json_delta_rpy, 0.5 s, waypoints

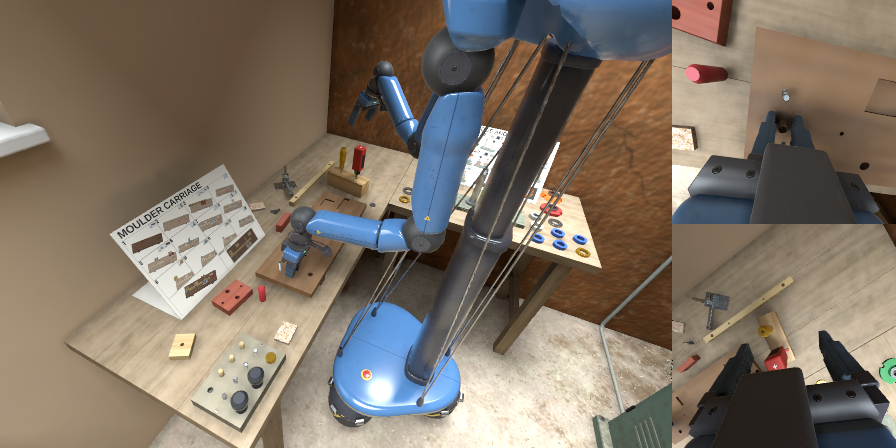R 441 -446 322, 35 -15 -93, -40 -91 0, 94. L 394 226 54, 17 0 -98, 2 -100 0, 24. Base. Camera 43 832 814, 26 -73 -63, -92 -40 8

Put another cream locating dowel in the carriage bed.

{"right": {"position": {"x": 0.5, "y": 0.5, "z": 0.1}}, "left": {"position": {"x": 0.6, "y": 24.1, "z": 29.0}, "rotation": {"roll": -0.5, "pitch": 0.5, "yaw": 3.0}, "grip": 0.32}, "base": {"forward": 0.1, "left": 0.1, "turn_left": 0.0}}
